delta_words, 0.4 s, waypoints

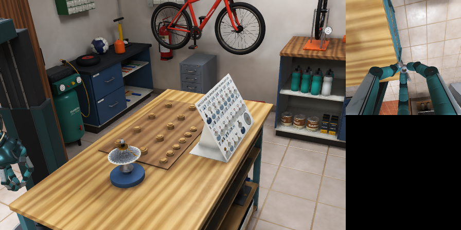R -539 623 828, 0 100 0, -93 0 -36, 14, tips 0 -14 153, 15 9 153, -13 8 152. Base. Camera 849, -3 45 89, 100 7 0

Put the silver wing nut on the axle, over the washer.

R right 0 close 14t500509496i493491495m504495498 B500500506
